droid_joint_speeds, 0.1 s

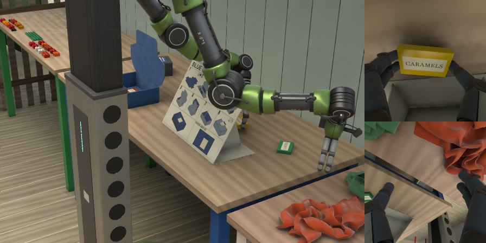R joints 49 17 80 41 -100 99, 439 -527 156, -8 9 -99, -76 -65 0, 117, tips 0 -68 146, 12 66 147, -12 67 146. L joints -11 29 39 40 -82 77, 545 58 33, -12 4 -99, -29 -96 0, 83, tips 0 49 145, 12 -51 146, -12 -51 147. Torso joints 785. Base. Camera -779 -1590 995, 49 77 -42, 85 -53 0

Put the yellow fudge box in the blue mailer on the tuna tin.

[-0.54, -0.25, 0.20, -0.02, 0.40, 0.37, 0.07, 0.000, 0.000, 0.000, 0.000, 0.000, 0.000, 0.000, 0.000, 0.000, 0.25, -0.51, 1.35, -0.40, -0.44, -0.43, 0.46, 0.000, 0.000, 0.000, 0.000, 0.000, 0.000, 0.000, 0.000, 0.000, 0.000, 0.000, 0.000, 0.00]
